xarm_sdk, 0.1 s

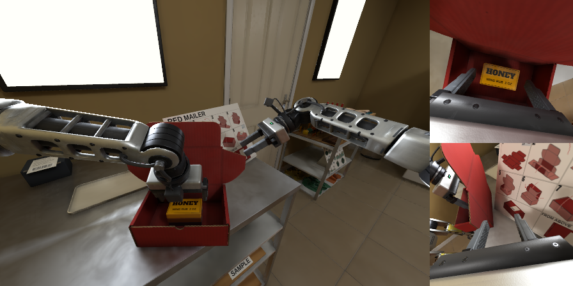R 553 -116 1040, -1 82 -58, 100 0 -1, 55. L 426 76 957, 38 0 -93, 0 -100 0, 105. Base. Camera 132 -2 1258, 90 -2 -43, -3 -100 0
right.set_servo_cartesian([553.4, -116.4, 1040.3, -178.8, -54.7, 89.2])
right.set_gripper_position(425)
left.set_servo_cartesian([426.0, 76.1, 957.4, -179.9, -22.2, -0.3])
left.set_gripper_position(814)
base.move(0.0, 0.0, 0.0)

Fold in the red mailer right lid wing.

right.set_servo_cartesian([552.1, -106.5, 1036.1, -177.8, -54.7, 87.9])
left.set_servo_cartesian([423.2, 83.3, 998.4, -181.2, -22.9, -3.6])
